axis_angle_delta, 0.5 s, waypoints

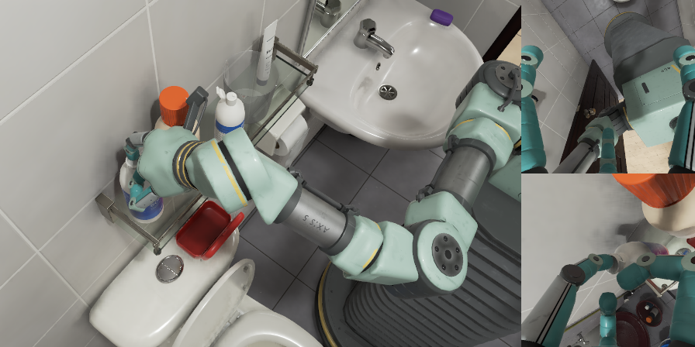R 509 -596 1308, 0 -72 -69, 0 69 -72, 11, tips 0 -2 147, 16 9 109, -17 10 108. L 307 88 1505, 0 0 -100, 0 -100 0, 142, tips 0 82 147, 71 -41 147, -71 -41 147. Camera 726 -290 1955, -42 -20 -88, -59 80 10

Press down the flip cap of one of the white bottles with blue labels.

right position: 0.0 0.2 -0.7; rotation: 0.83 -0.56 0.05 0.3; gripper: 1.1; thumb: 0.0 0.5 -0.2; index: 0.0 0.0 0.0; middle: 0.0 0.0 0.0
left position: 0.0 0.1 0.0
